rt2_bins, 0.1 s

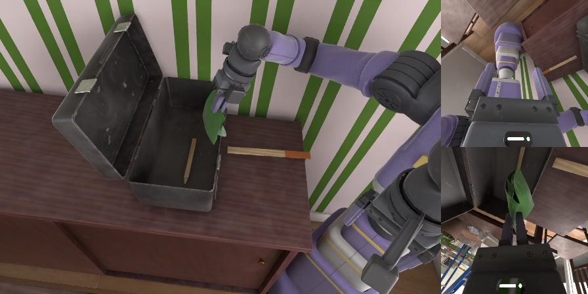R 276 -427 243, 29 -19 -94, -86 37 -34, 5. L 327 -27 337, 0 0 -100, 0 -100 0, 68. Camera 591 -60 707, -41 -46 -78, -78 63 4

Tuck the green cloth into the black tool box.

0 130 112 128 128 124 114 238 128 128 128 128 128 128 0
